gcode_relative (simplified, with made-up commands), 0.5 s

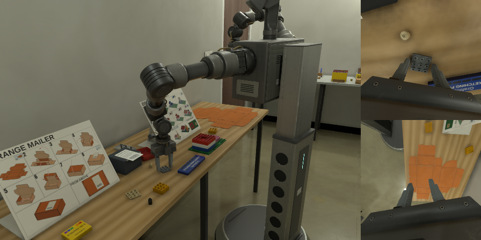R 419 -238 399, 0 0 -100, 86 51 0, 40. L 255 517 19, 0 0 -100, -18 -98 0, 55. Base. Camera -629 1229 633, 69 -64 -32, -69 -73 -3

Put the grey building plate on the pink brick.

T2 G91 G1 X0.1 Y0.1 Z-3.9
